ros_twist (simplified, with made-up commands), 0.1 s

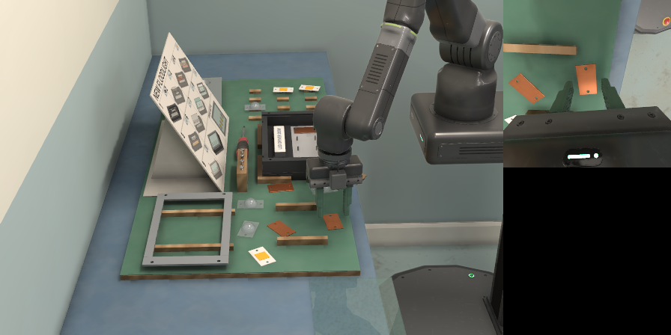R 416 359 44, 0 0 -100, -99 -13 0, 45. Base. Camera 557 1758 932, 2 -87 -49, -100 -1 -3

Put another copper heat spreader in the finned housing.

twist: {linear: {x: 0.002, y: -0.002, z: -0.038}, angular: {x: 0.00, y: 0.00, z: 0.00}}
gripper: {position: 0.045}
cmd_vel: {linear: {x: 0.000, y: 0.000}, angular: {z: 0.00}}
